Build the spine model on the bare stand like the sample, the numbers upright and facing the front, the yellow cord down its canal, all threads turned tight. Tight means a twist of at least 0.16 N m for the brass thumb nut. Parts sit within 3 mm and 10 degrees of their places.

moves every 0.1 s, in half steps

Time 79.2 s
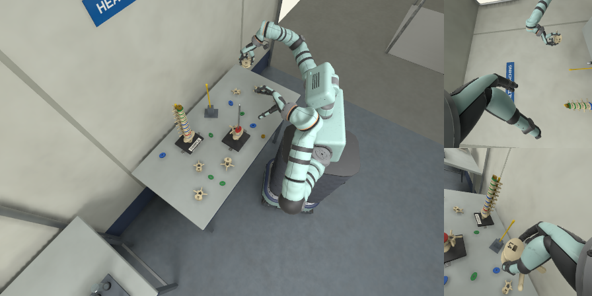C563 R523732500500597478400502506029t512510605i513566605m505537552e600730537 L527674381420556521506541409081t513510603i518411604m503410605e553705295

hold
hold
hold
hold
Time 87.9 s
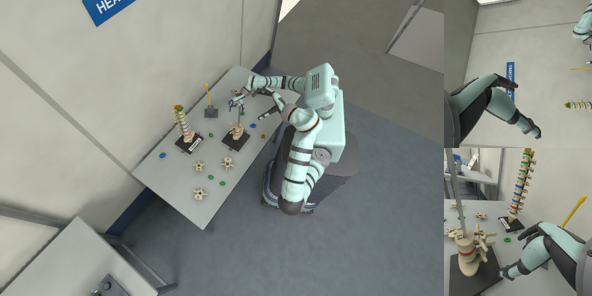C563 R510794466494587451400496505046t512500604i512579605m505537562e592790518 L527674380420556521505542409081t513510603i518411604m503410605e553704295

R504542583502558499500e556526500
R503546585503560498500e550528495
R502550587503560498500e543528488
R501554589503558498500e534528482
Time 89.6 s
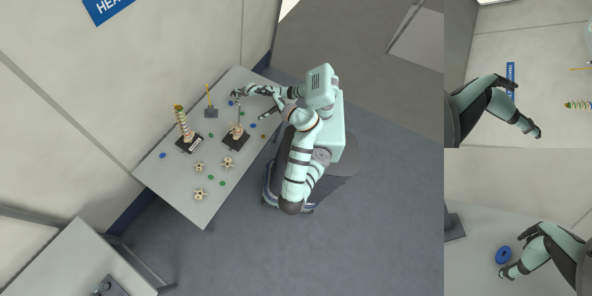C563 R506829516461591482458500591044t512501604i512578605m505537562e607805507 L527674380420556521505542409081t513510603i518411604m503410605e553704295

R482536498i500496500
R483534500t500504500i500496500
R490526500t500504500i500496500
R494514499i500496500
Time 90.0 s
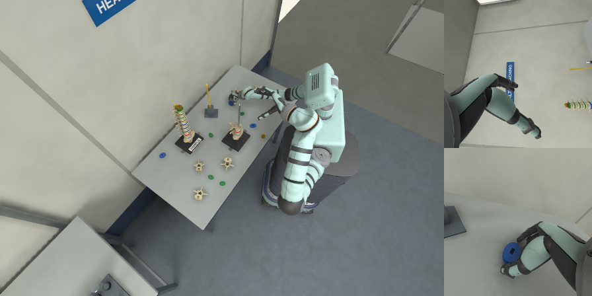C563 R503837516462591483460501592036t512506604i512573605m505537562e604806505 L527674380420556521506542409081t513510603i518411604m503410605e553704295

R499504498t500503500i500496500
R502500499t500503500i500496500e498496504
Rt500504500i500496500e498496504
Rt500504500i500495500
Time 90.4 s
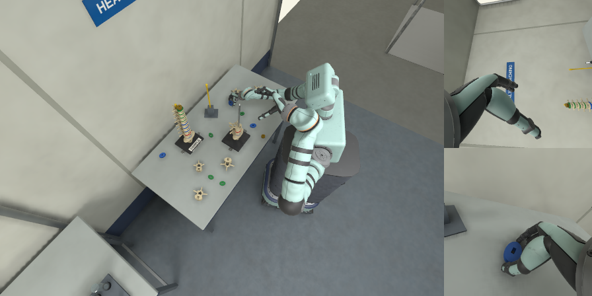C563 R502837516462591483460500592032t513508604i512570605m505537562e603806505 L527674380420556521505542409081t513510603i518411604m503410605e553704295

Rt500504500
Rt500504500i500495500
Rt500504500i500495500
R502500499500500500500t500504500i500495500
Rt499500500i500499500
Rt500506499i501494499
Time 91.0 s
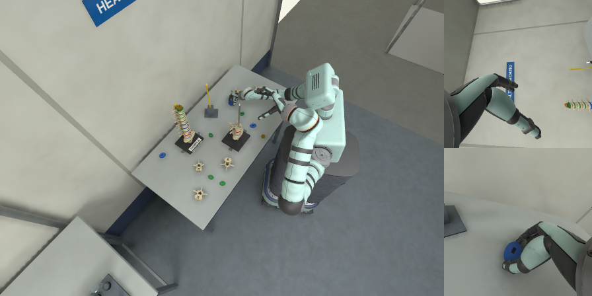C563 R502837516461591483460500592028t513512605i513568606m505537562e603806505 L527674380420556521505542409081t513510603i518411604m503410605e553704295

R502498499t500512498i501488498m500500497
R502488499t501517497i502484497
R499470498501498502500i501485498
R495446489504486502500t501518497i501483497m500500497
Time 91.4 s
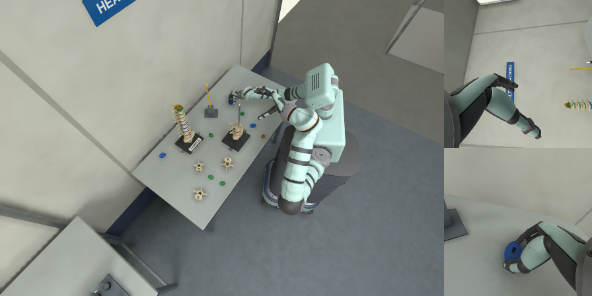C563 R502834515461591483458499591025t513513604i513566605m505537559e603805505 L527674380420556521505542409081t513510603i518411604m503410605e553704295

R490424475505474504500i501483497
R487408463506462508500t501517497m500500497e492470537
R485398454505452511500m500500497e491460547
R486392449504446509500
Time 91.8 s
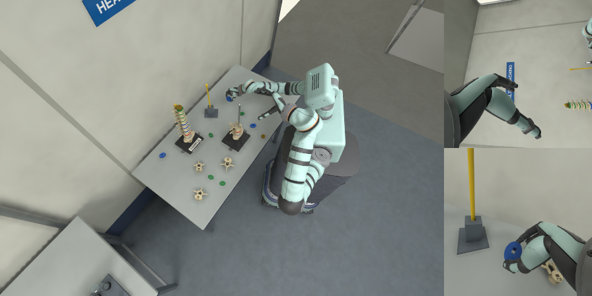C563 R499814506463589475433492574025t513513604i512566605m505537556e602800512 L527674380420556521505542409081t513510603i518411604m503410605e553704295

R487392446503444508500
R489394442503442508500m500500498
R492394440501442509500
R496394437500442507500
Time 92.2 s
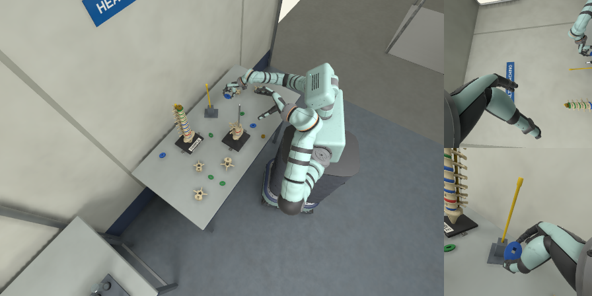C563 R497791493471588463409486539025t513513604i512566605m506537553e596789521 L527674380420556521505542409081t513510603i518411604m503410605e553704295

R497396436498444504500
R501398434497444502500
R504398432497442502500
R507400429498442501500e435446491
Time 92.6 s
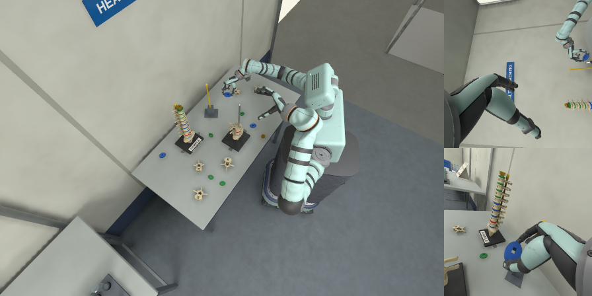C563 R497770478488588454401485498025t513513604i512566605m506537553e586775524 L527674380420556521506542409081t513510603i518411604m503410605e553704295

R509400425498444501500e430446483
R513404423499444498500e426440478
R517408423501446494500e426434471
R522410419504446495500
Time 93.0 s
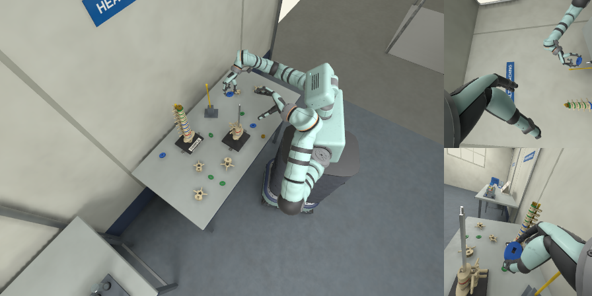C563 R500752464507588453408487463025t513513604i512566605m506537553e570762520 L527674380420556521506542409081t513510603i518411604m503410605e553704295

R527414416504446495500
R531422415505450494500t501515498i502485498m500501499
R535434417510454493500t501514498i502486498
R535454427510460493500t500508499i501492499
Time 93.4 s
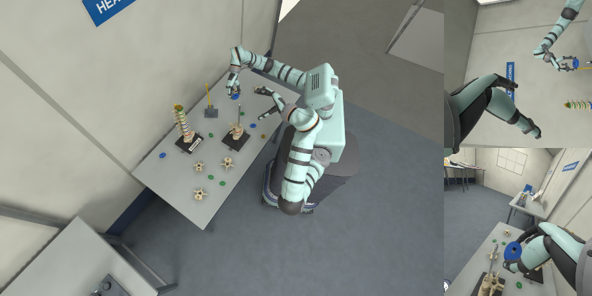C563 R507736446527590465429494430026t513513604i513566605m506538553e557745510 L527674380420556521506542409081t513510603i518411604m503410605e553704295

R532476441508470494500
R524498461505482497500m500500501
R515512483503490498500
R507512495t501511499i501489499
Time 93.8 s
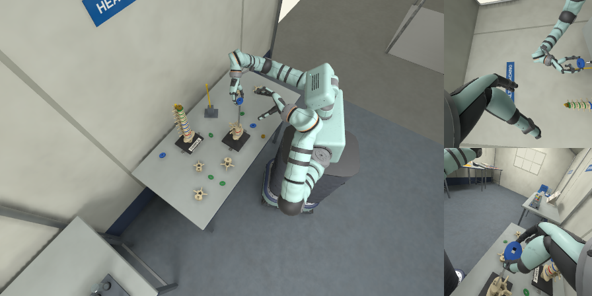C563 R512735436535590475442500419026t513513604i513566605m505538553e553741504 L527674380420556521506542409081t513510603i518411604m503410605e553704295

Rt501512498i501488498
R503498501t501514498i501486498
Rt501516497i501484497m500500499
Rt501515498i501485498
R504500502498502504500t501509499i501491499
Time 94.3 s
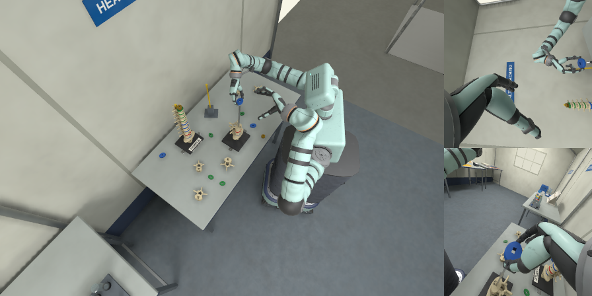C563 R512736436535590475441500419026t513513604i512566605m505538553e553742504 L527674380420556521505542409081t513510603i518411604m503410605e553704295

R505504504499504506500t501508499i501492499
R505508504501502504500m500500501
R504508502
R503508501i501491499e497516495
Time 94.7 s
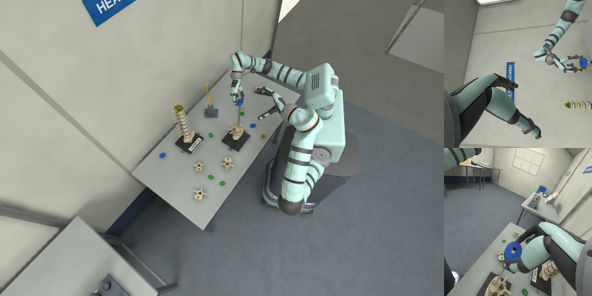C563 R513738437532591474440498420026t513513604i512566605m505538553e554744506 L527674380420556521505542409081t513510603i518411604m503410605e553704295

R502510499t501511499i502489499
R502510499t501512498i502488498
R503506501t501514498i502486498m500500499
R504508502t501516497i501484497
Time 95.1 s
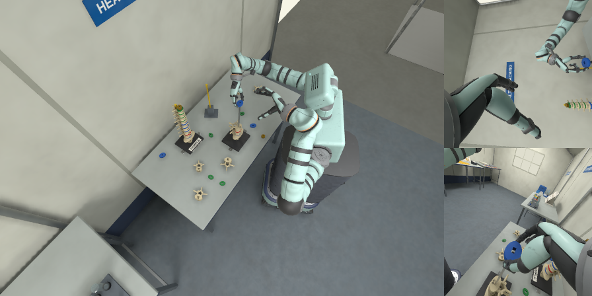C563 R512740437532591474440498420026t513513604i513566605m505538553e554747505 L527674380420556521506542409081t513510603i518411604m503410605e553704295

R506508501t501517497i501483497
R503508501
R502508499t502512498i501488498
R502508499t502508499i501493499
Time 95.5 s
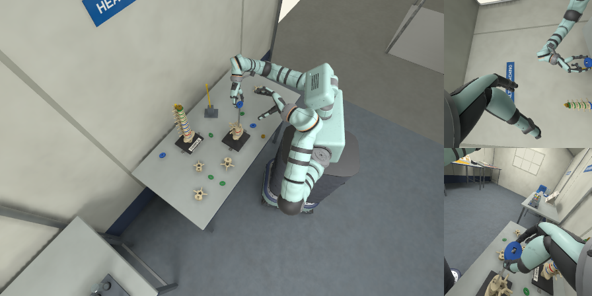C563 R513743437532591474440498420026t513513604i513566605m506538552e554749506 L527674380420556521505542409081t513510603i518411604m503410605e553704295

R503504501
Ri501491499m500500501
Rt501510499i501489499
Rt501512498i501487498
Rt501514498i501486498
Rt501516497i501484497m500500499
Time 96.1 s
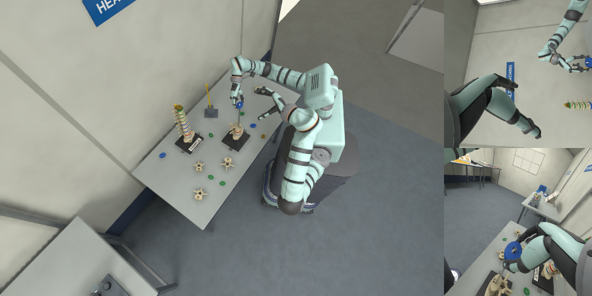C563 R512744437532591474440498420026t513513604i513566605m505538553e554749506 L527674380420556521505542409081t513510603i518411604m503410605e553704295

R503508501t501517497i502483497
R503532501t501515498i502484498
R503560501t501510499i502490499
R503584501t501507499i501492499
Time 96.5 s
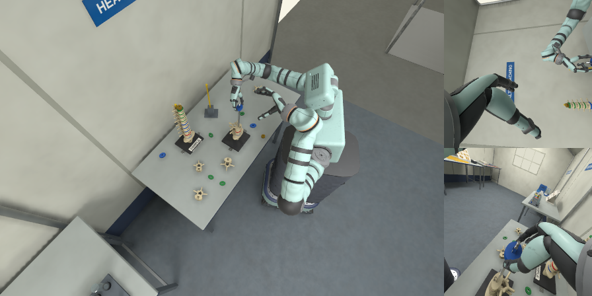C563 R512751437532591474440498420026t513513605i513566605m506538552e556755506 L527674380420556521505542409081t513510603i518411604m503410605e553704295

R503598501m500500501e523580494
R504602499t501509499e526584489
R504602499t501511499i500490499e529578490
R503602501t501513498i501488499e531574488
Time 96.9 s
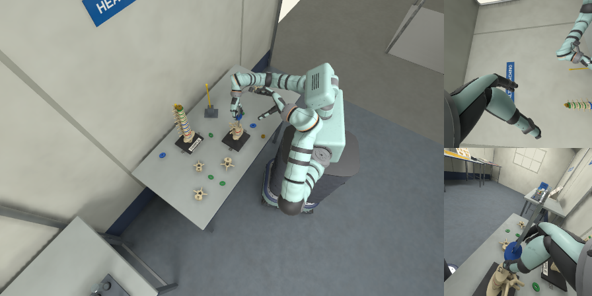C563 R513774437532591474440498420026t513513604i512566605m505538553e561772505 L527674380420556521505542409081t513510603i518411604m503410605e553704295

R503596501t502514498i502486498
R503580501t502516497i502484497m500500499
R503558501t502517497i502483497
R503536501
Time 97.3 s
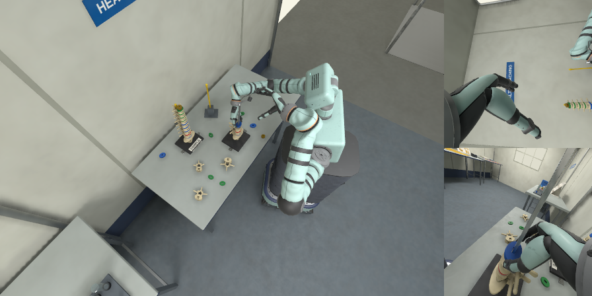C563 R513792437533591474440498420026t513514604i513566605m505538553e567783503 L527674380420556521506542409081t513510603i518411604m503410605e553704295

R503520501
Rt502515497i502485497
Rt502516497i502484497
Rt501517497i501483497
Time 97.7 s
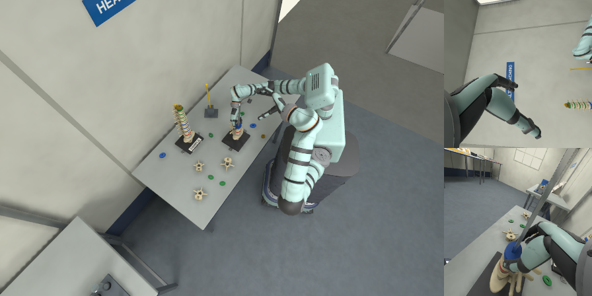C563 R513795437532591474440498420025t513514604i513566605m506538552e568785503 L527674380420556521505542409081t513510603i518411604m503410605e553704295

R503498498i501483497
hold
Li499500500m500511500
R503498501 Li497500500m500533492
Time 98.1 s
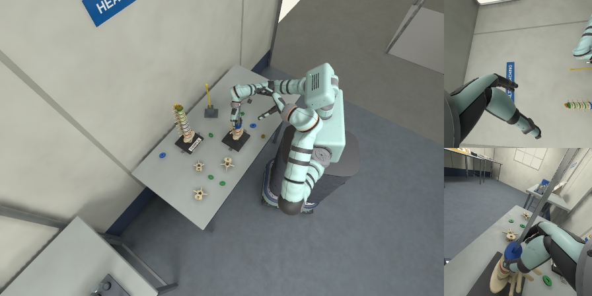C563 R513795437532591474440498420025t513514604i512566605m506538552e568785503 L527674380420556521505542409081t513510603i518411604m503413605e553704295

Li496500500m501548473
Li496500500m502540461
Lm502521466
Lm501506481
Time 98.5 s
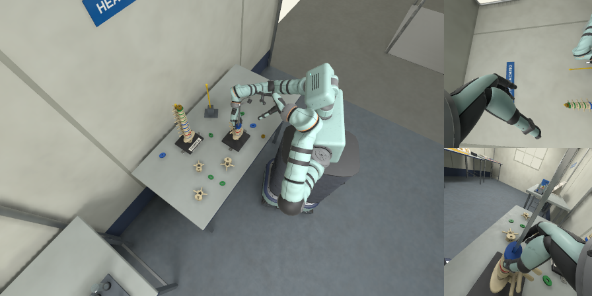C563 R513795437532591474440498420025t513514604i512566605m506538552e568785503 L527674380420556521505542409061t513510603i513412604m505462570e553704295

Lm500501493
hold
Rt500510499i501490499 L501502502501502497500t500496501i500505501
Rt500502500i500498500 L494514502503508493500t500490501i500510501
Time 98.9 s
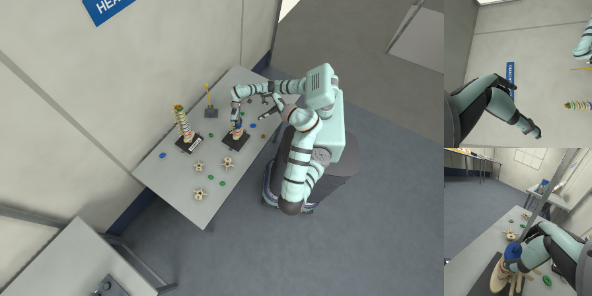C563 R513795437532591474440498420026t513514604i512566605m506538552e568785503 L527674380420557521505542409059t513510603i513414605m505463563e553705295

Rt500499500i500501500 L485530503505514487500t500491501i500505501
Rt500499500i500501500 L475552503507518475500i500502499
R498492501t500498500i500502500 L466572504507520468500t500496500i500502499
R495478506t500498500i500502500 L460592506507522464500t500492501i500507501m500500499
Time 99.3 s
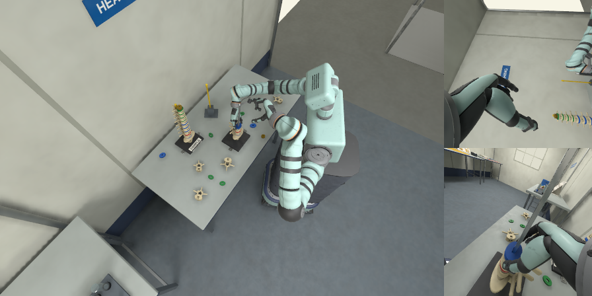C563 R512794437532591474440498420029t513512605i511568605m506538552e568784503 L522686381434567534501546411046t513501605i513421605m505463563e554713290

R490464517498502501500t500492500i501507500m500499503 L459606507504520461500t500499500i500501500
R485458537497510499500t500492500i501507500m500499506e496480515 L461610510503514462500t499500500i499500500
R481462564494518499500m500498506e510484525 L464612511501510463500t500502499i500499499
R481476589492530498500m500499506e531496537 L465612509499504464500m500500501
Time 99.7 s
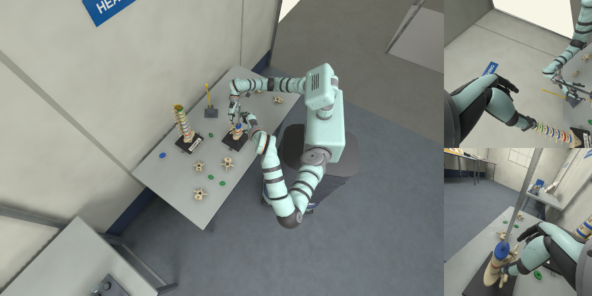C563 R509787445530590470435497424039t513504605i512575605m506536557e568780507 L513711383461581543504548412043t513498605i513423606m505463562e554723287

R486500600491540497500m500500504 L470612509498498465500
R497532594492544496500m500501503 L472614509499494467500
R506552576496542498500 L474614508497488468500
R511558548499534498500m500500501 L476616507496482469500
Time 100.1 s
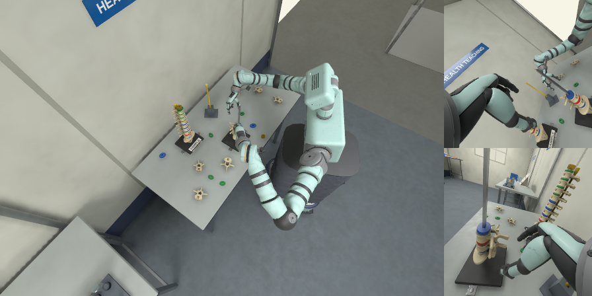C563 R507793464521587456414495449041t513503605i512576605m505537561e581785515 L507737385481589541520544413043t513499604i513423605m505463563e552731286

R513552525499524498500 L477616506497478471500
R511538512501516497500e528528491 L479616505497474471500
R509524506501508497500e513520491 L482616505497470471500
R504510502e505508497 L483616507498466472500
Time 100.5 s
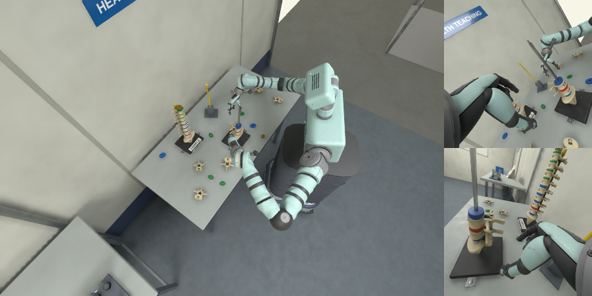C563 R508802468516587453408496460040t513503605i512576605m505536562e589791514 L502764386495593537546535418043t513499604i513423605m505463563e549739287

L485616506498460472500
R502496499501500502500 L487616506498456472500
L490616507501454473500
L492614506502450474500
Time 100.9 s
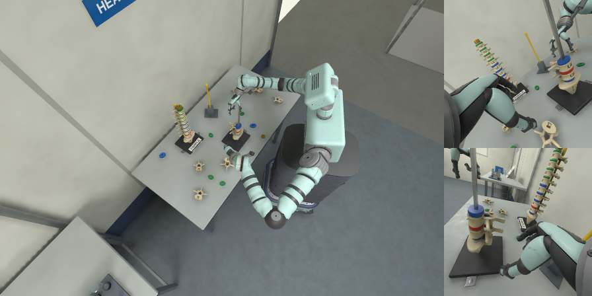C563 R508802468516587454408496461040t513503605i512576605m505536562e589791514 L499790388505593537575521438043t513499604i513423605m505463563e546750290

L492612506500448476500
L493606507501450477500
L496598508501454480500
L497582509499462484500
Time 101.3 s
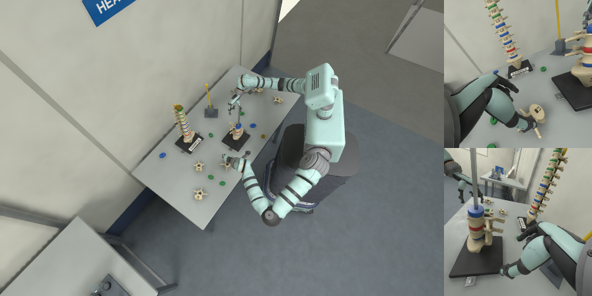C563 R508802468516587454408496461040t513503605i512576605m506536562e589791514 L498814390508591541595506469043t513499604i513423605m505463563e546769296

L497564509499470488500
L498544508501482494500
L499524506499492498500
L501510502
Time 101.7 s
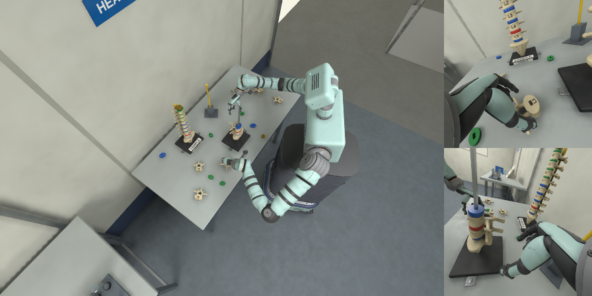C563 R508802468516587454408496461040t513503605i512576605m506536562e589791514 L497825392507591542599500484043t513499604i513423605m505463563e547779301

L502500499500498500500
hold
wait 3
L500496500
hold
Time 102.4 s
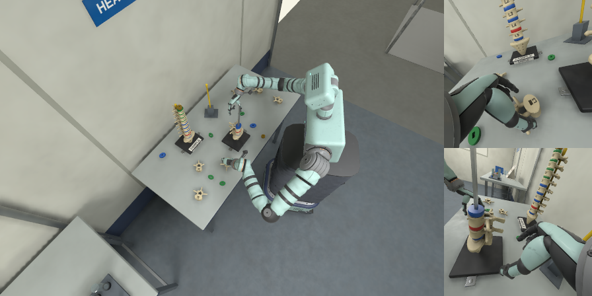C563 R508802468516587454408496461040t513503605i512576605m505536562e589791514 L497826392507591542599500484043t513499604i513423605m505463563e547779301

hold
L498512508501502502500t500497500i500503500
L496528515501504502500t500494500i500506500
L495536518i500506500
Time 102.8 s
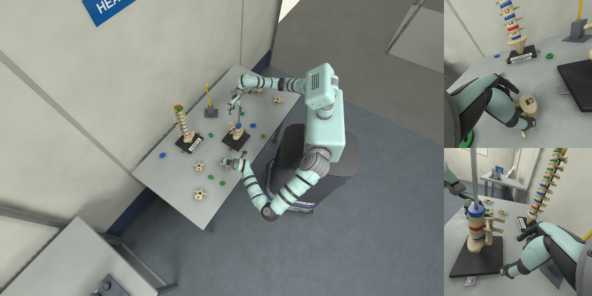C563 R508802468516587454408496461040t513503605i512576605m506536562e589791514 L496830394507591542598500483037t513495604i513427605m505463563e547782303

L496536515t500495500i500506500
L498526511t500496500i500506500
L500514507t500496500i500506500
L501504502t500496500i500505500
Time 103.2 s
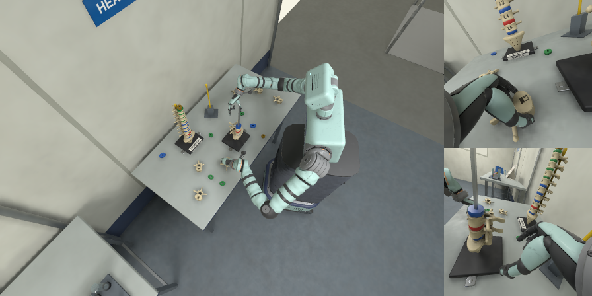C563 R508802468516587454408496461040t513503605i512576605m506536562e589791514 L495836396507591542598500483030t513491604i513433605m505463563e548786307

Lt500499500i500501500
Lt500493500i500506500m500500499
Lt500487499i501512498m500500497
Lt501483498i502516497
Lm500500497
Lt501482497i502517497m500500497
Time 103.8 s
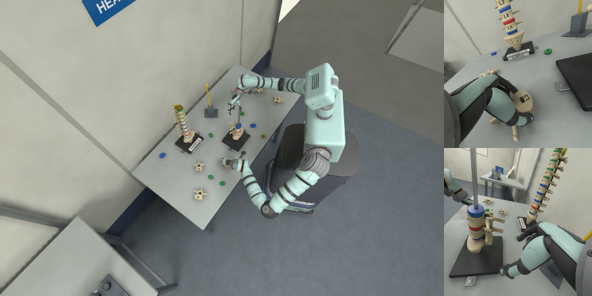C563 R508802468516587454408496461040t513503605i512576605m506536562e589791514 L495836396507591542598500483028t513489604i514435605m505463559e548786307

hold
Li501517497m500500497
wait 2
L503486501m500500498
L501472502
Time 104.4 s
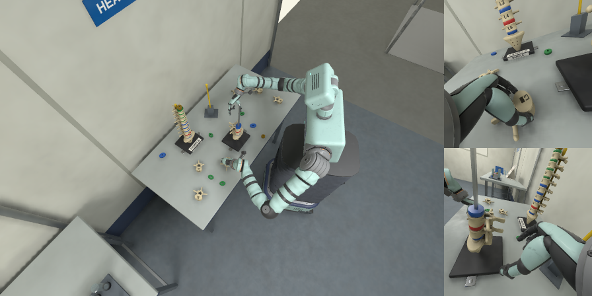C563 R508802468516587454408496461040t513503605i512576605m506536562e589791514 L495835396507591542598500483027t513489604i513435605m505463556e548786307

L501448504499502498500e478470496
L501426509499506498500m500499498e469456497
L503410518497512495500e461444503
L502398528495518493500e451434514
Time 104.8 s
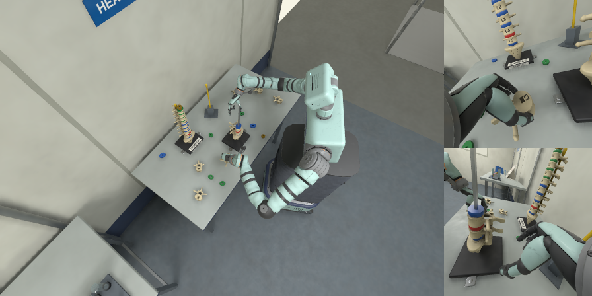C563 R508802468516587454408496461040t513503605i512576605m505536562e589791514 L495821398511591540598498478028t513489604i513435605m505462553e542777306

L498394536492524491500
L496392539490528490500
L491392540490532490500
L486394536490532490500
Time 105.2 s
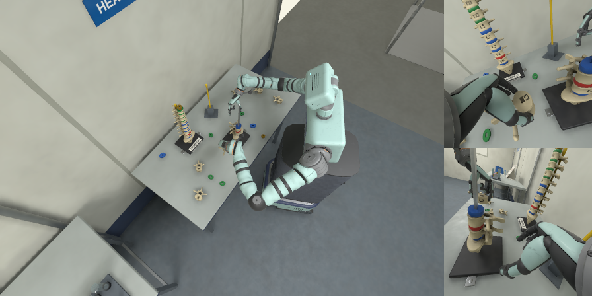C563 R508802468516587454408496461040t513503605i512576605m506536562e589791514 L494798406524592530591490459028t513489604i513435605m505462553e530761313

L486396532489530491500
L487400526490528492500
L488416521493524493500
L489432515494518495500
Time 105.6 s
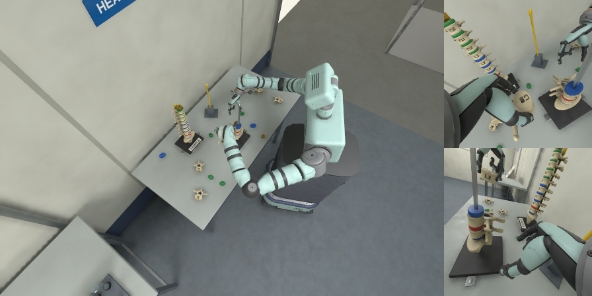C563 R508802468516587454408496461040t513503605i512576605m506536562e589791514 L491778412535592517579480442028t513489604i513435605m505462553e523747323

L491450508495512496500
L495466503497508499500
L498482501
L502492499
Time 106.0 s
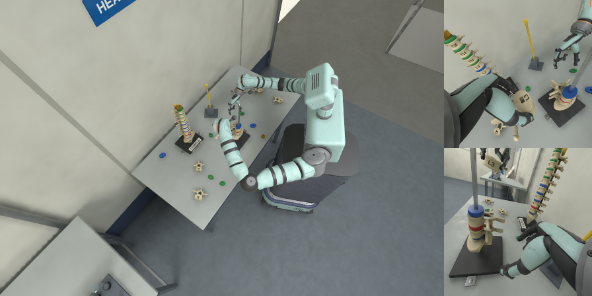C563 R508802468516587454408496461040t513503605i512576605m506536562e589791514 L489770413537592512575478438028t513489604i513435605m505462553e521742327

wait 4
L502498499
hold
hold
L503498498
hold
hold
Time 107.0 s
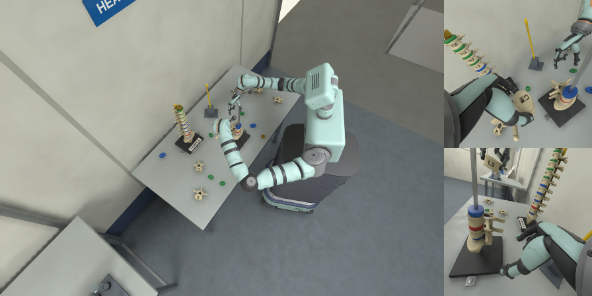C563 R508802468516587454408496461040t513503605i512576605m506536562e589791514 L490770413537592512575478438028t513489604i513435605m505462553e521742327

L502496499 B500502498
B500508490
B500517480
B501526469
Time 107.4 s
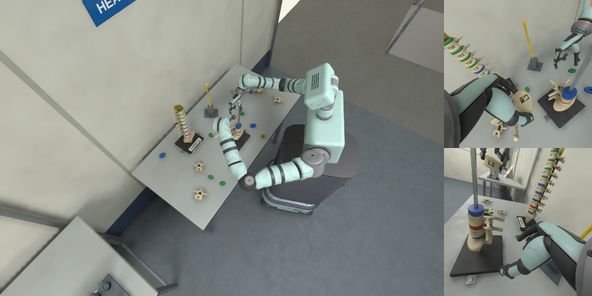C563 R510803469514587453407496463040t513503605i512576605m505536562e592791512 L489770415537592511573478436028t513489604i513435605m505462553e518742327

B501534459
B501541450
B502548443
B503554436
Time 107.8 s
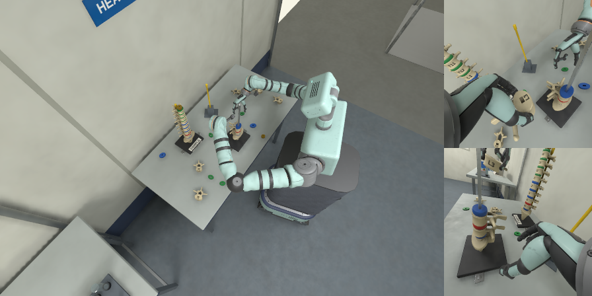C563 R515802468509587452403496475040t513503605i512576605m506536562e604791499 L488770417539592506565478427028t513489604i513435605m505462553e504742327

B504558430
B504561425
B504564422
B504565421
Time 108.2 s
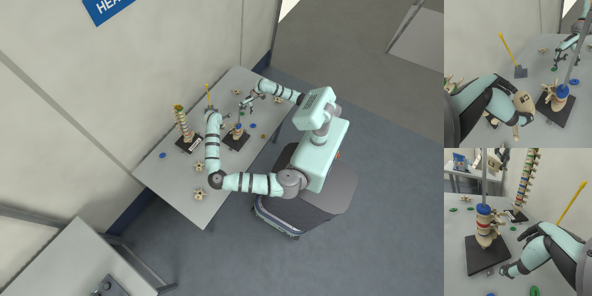C563 R525802466498587451400496497040t513503605i512576605m505536562e618791477 L487770422539592498547478415028t513489604i513435605m505462553e483742331

B505565422
B505563424
B504561427
B503557432
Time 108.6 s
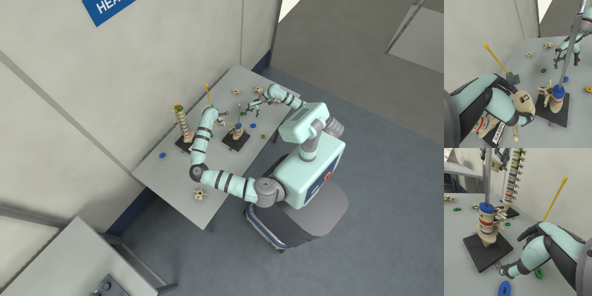C563 R535802461485587453403496523040t513503605i512576605m505536562e627791451 L487770428537592488523478405028t513489604i513435605m505462553e462742341

B503552438
B502545445
B501538453
B501531462
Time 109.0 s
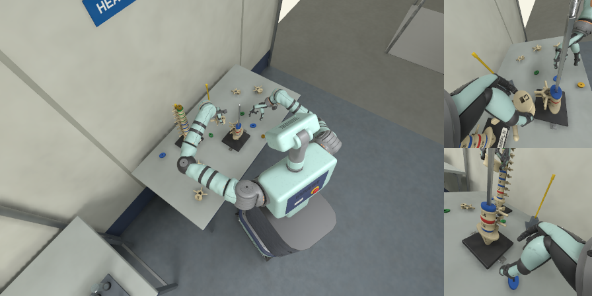C563 R540802457478587456408496538040t513503605i512576605m506536562e631791430 L488770432535592482508478403028t513489604i513435605m505462553e448742351

R506498501 B501523472
B500515483
B500506493
hold
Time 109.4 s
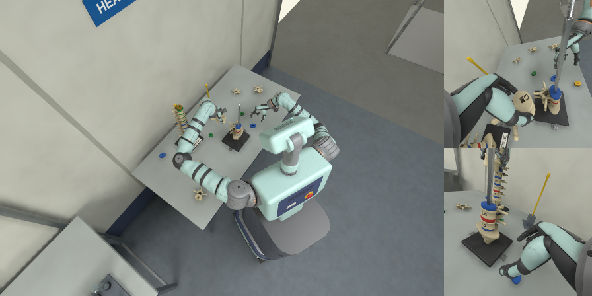C563 R543802455475587458411496545040t513503605i512576605m505536562e631791423 L488770434534592480501478402028t513489604i513435605m505462553e444742354

hold
hold
hold
hold
